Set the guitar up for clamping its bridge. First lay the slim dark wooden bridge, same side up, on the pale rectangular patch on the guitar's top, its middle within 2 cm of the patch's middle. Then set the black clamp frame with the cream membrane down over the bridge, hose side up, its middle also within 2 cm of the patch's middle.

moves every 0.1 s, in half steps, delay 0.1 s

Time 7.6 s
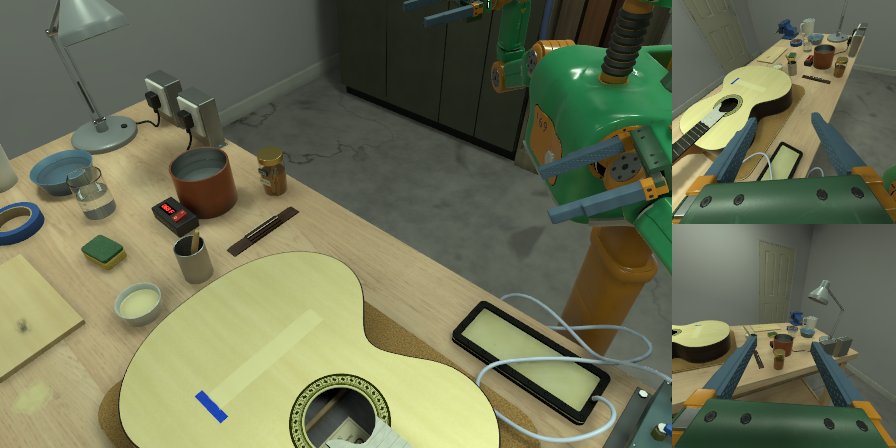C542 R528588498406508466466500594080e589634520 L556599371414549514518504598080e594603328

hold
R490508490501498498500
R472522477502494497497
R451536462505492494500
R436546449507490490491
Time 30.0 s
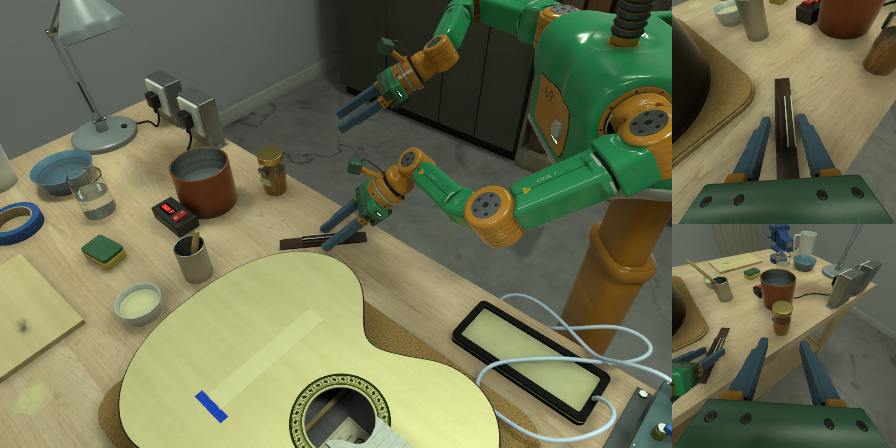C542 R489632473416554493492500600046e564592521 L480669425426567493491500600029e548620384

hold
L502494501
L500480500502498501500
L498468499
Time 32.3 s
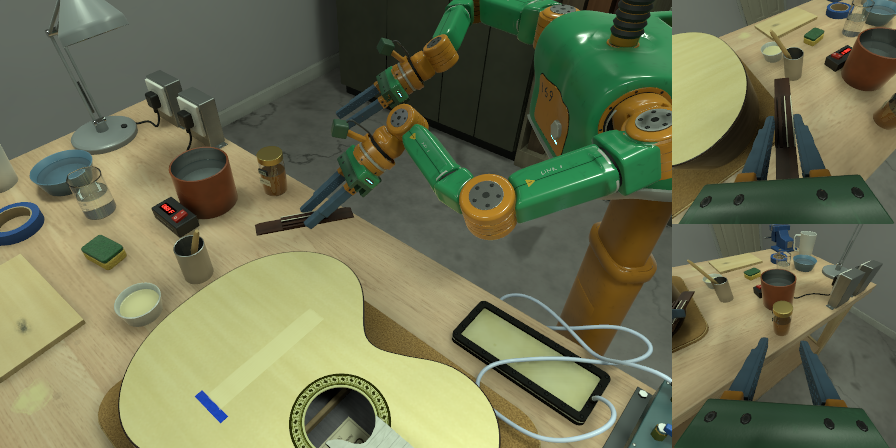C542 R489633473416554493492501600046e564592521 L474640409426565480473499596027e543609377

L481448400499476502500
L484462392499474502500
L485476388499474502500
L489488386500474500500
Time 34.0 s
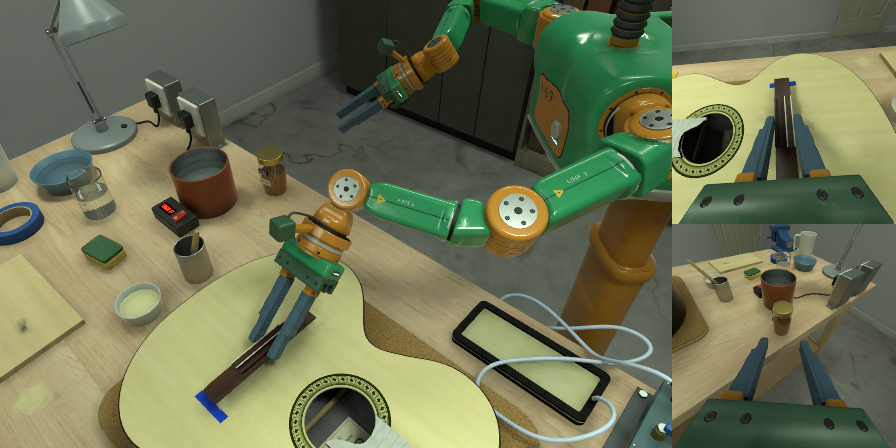C542 R489632473416554493492500600046e564592521 L464637342449567446427499568027e545601361

hold
L503498502
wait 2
L504500501
hold
L504502501
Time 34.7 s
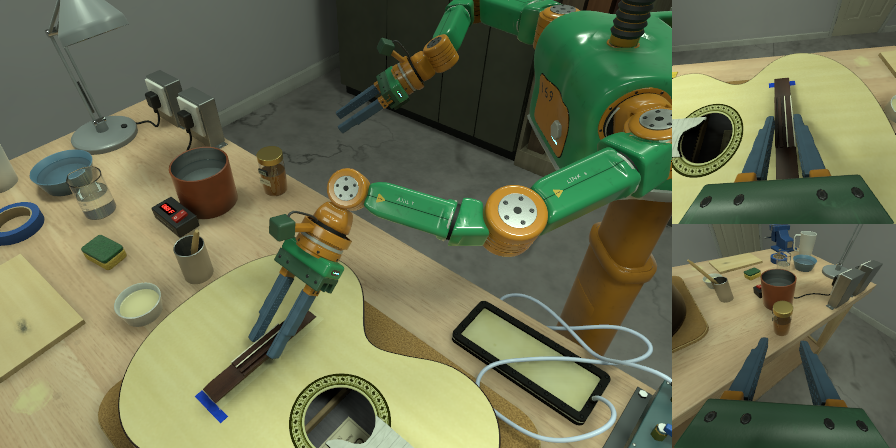C542 R489632473416554493492500600046e564592521 L464637343449567446427499568027e545601361

L506504505498500499500
L507506507
L506508505
L505510504
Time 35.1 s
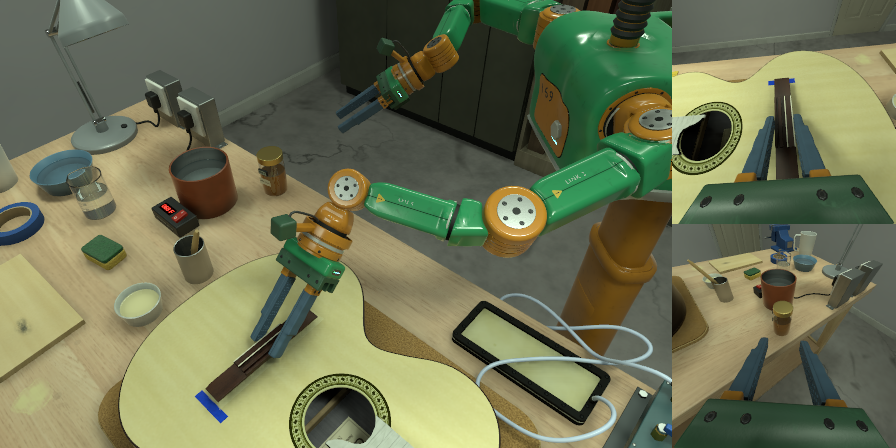C542 R489632473416554493492500600046e564592521 L465638344449567446427500568027e545602362

L506510502
L506510502
L504508501
L503510500
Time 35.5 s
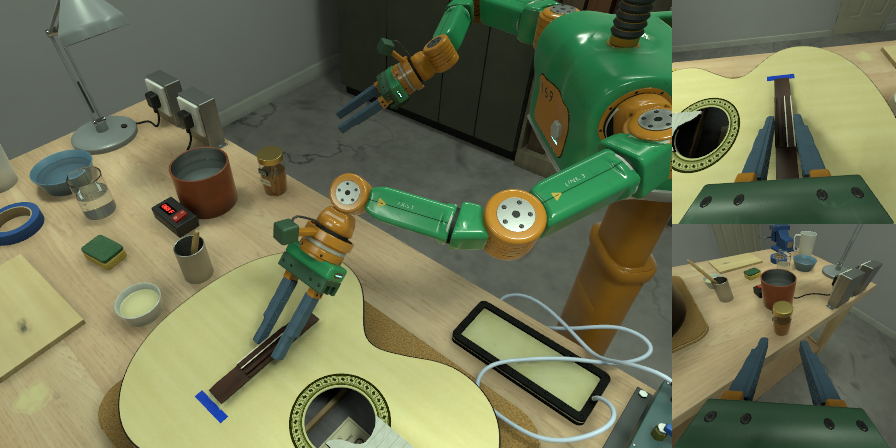C542 R489632473416554493492500600046e564592521 L465640344449567446427500568027e545603362

L503510500
L504510501
L504500501
hold
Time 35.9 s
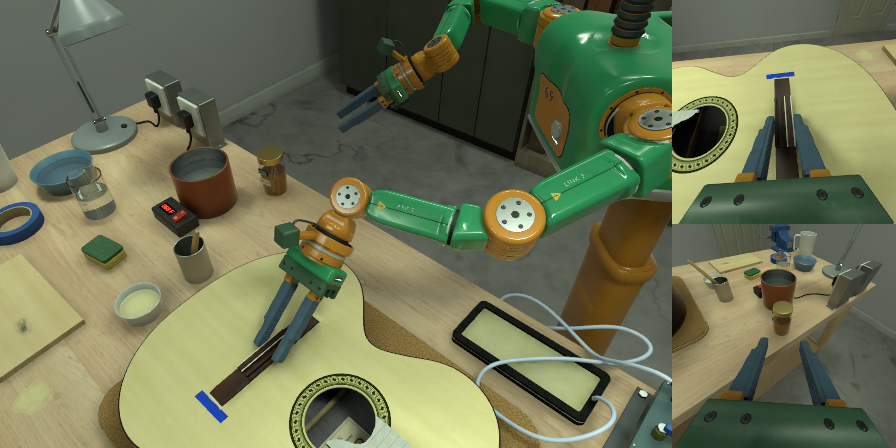C542 R489632473416554493492500600046e564592521 L465642344449566445427500568027e545604362

hold
hold
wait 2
L503500500500500500519
hold
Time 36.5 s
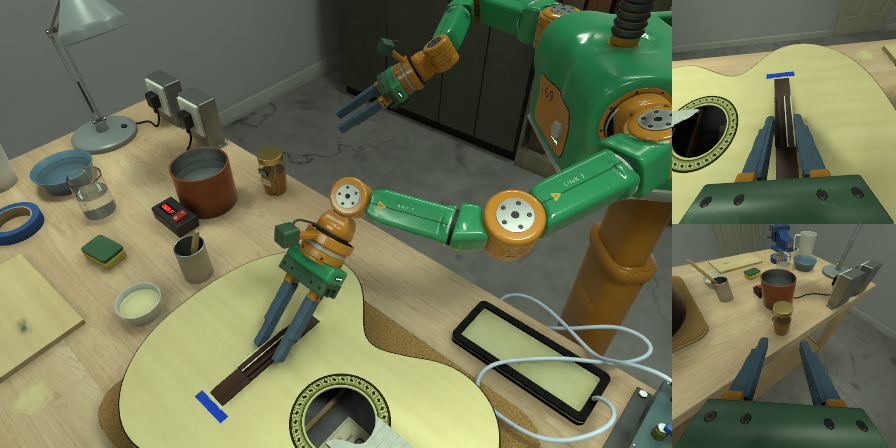C542 R489632473416554493492500600046e564592521 L465642344449567445427500568029e545604362

L503500500
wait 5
L504498498
hold
hold
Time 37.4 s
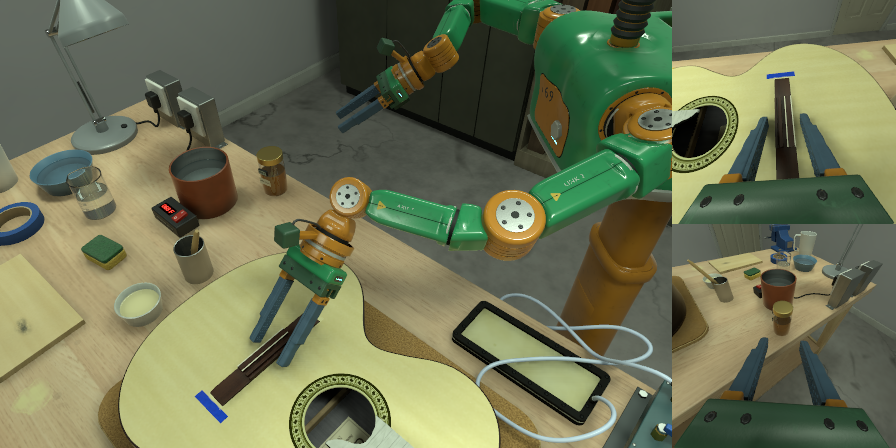C542 R489632473416554493492500600046e564592521 L465642344449567445427500568046e545604362

hold
L518484506500492500500
L535468513500482500500
L554462521502472501500
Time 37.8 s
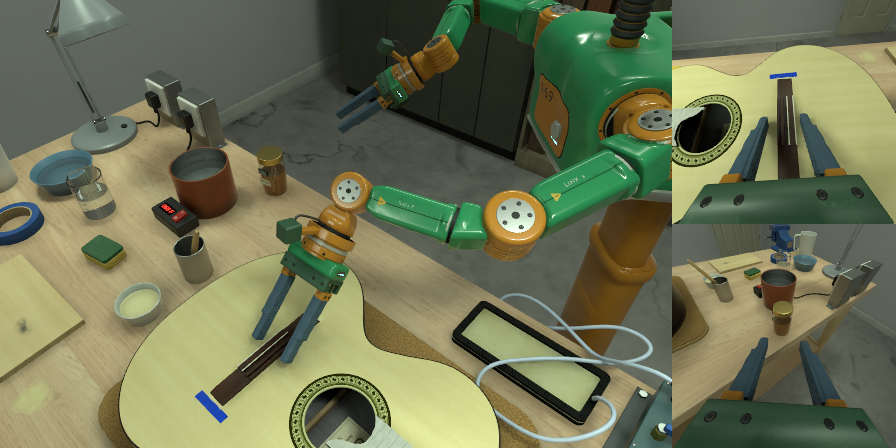C542 R489632473416554493492500600046e564592521 L467639345451567443424500565046e545603362

L568466525502466501497
L577474526500462500500
L582484527501460498497
L573494528503466500500e492470504
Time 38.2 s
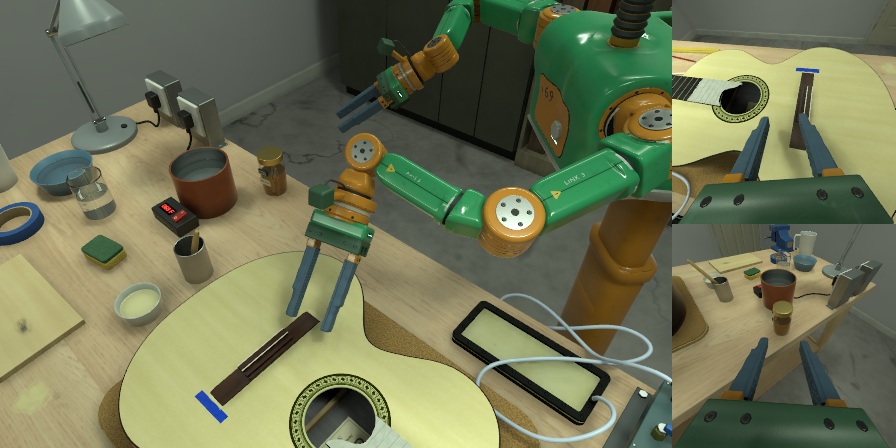C542 R489632473416554493492500600046e564592521 L482632350466566433411499545040e545603362

L567502526503470500500e489428495
L570506519501470498500e492422497
Re497496498 L583510518504464498500e496432509
L593516525504460498495e496444516
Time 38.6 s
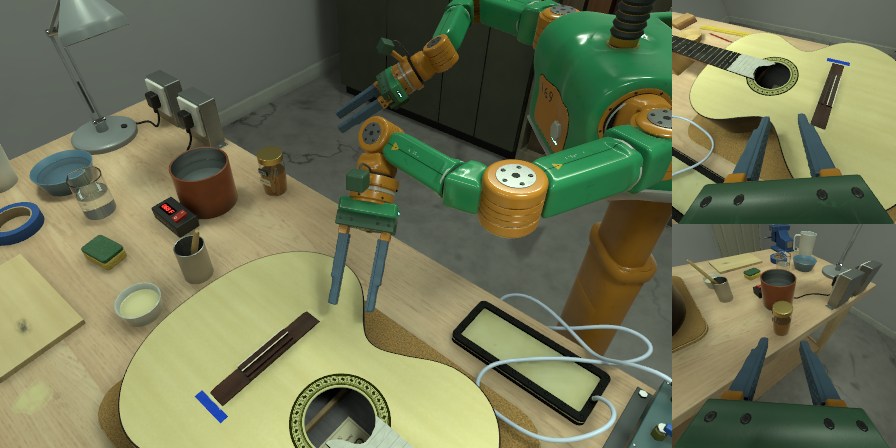C542 R489632473416554493492500600046e564592521 L496633356481566427403498524040e543592362

L599522527502458497500e494458525
L598526529504458495500e496472522
L598530529504458498500e497490515
L596534527504458498497e496492516
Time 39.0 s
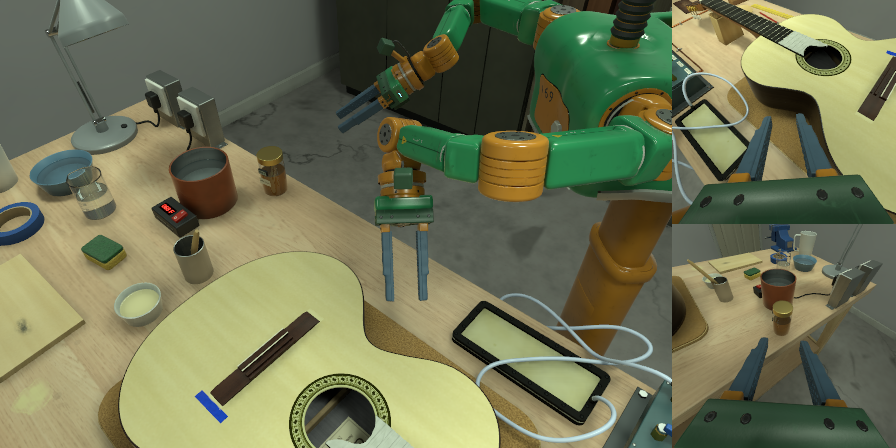C542 R489632473416554493492500600046e564592521 L517638361502567425400499496035e543583365

L597536523502458497500e497490515
L597536523502458497500e497492515
L595540519502458497500e499506502
L594540513504460498500
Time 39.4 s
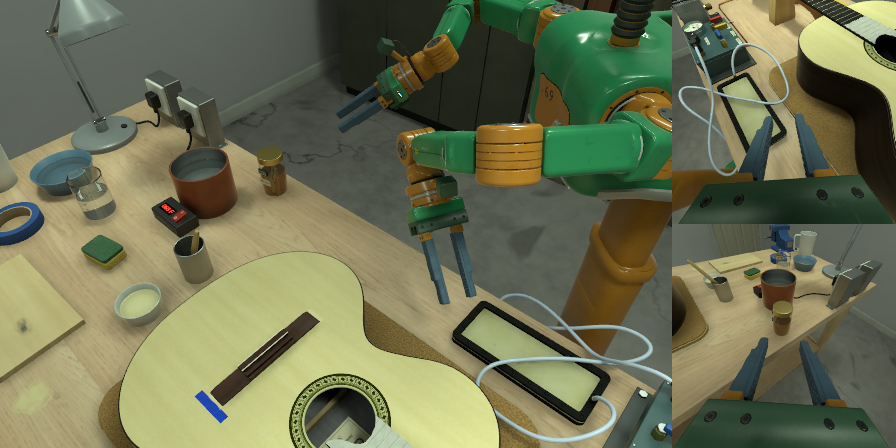C542 R489633473416554493492500600046e564591521 L537646366524567429406499467032e542581368

L594540503504460498500
L591538494502458497500
L585540485500460497500
L577540479500464497500
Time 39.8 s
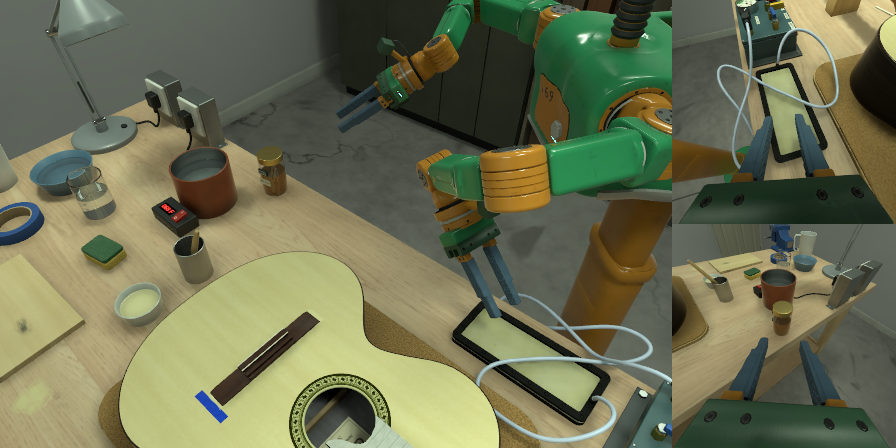C542 R489632473416554493492501600046e564592521 L556654366543567440419500442032e543585363

L557534482501472498500
L537524487500480500500
L517512493500490500500
L506504499
